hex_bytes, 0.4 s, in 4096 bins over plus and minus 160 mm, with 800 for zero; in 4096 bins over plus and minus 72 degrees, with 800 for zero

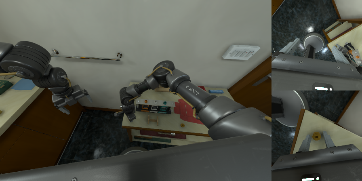R -48 703 274, 0 100 0, -53 0 85, 43. L -304 436 238, 0 100 0, 81 0 58, 110. Camera 1539, 0 79 62, 100 0 0

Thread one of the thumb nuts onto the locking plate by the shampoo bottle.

7FF800808800800800E31800800800800800800000
